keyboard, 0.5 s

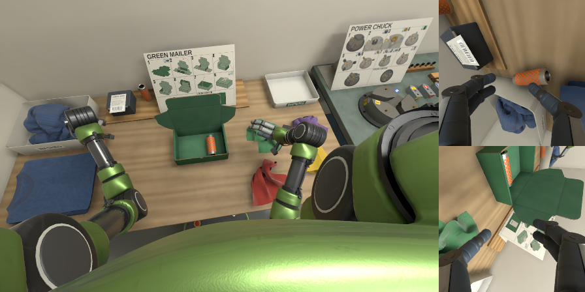R 163 664 385, -73 45 51, -52 -85 1, 70, tips 0 -44 145, 12 43 146, -12 43 147. L -554 713 405, -31 77 56, -25 51 -83, 53, tips 0 36 145, 12 -35 146, -12 -35 146. Base. Camera 1626, 0 91 42, 100 0 0

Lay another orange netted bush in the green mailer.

L> a27 f25 s13 k17 e31 j16
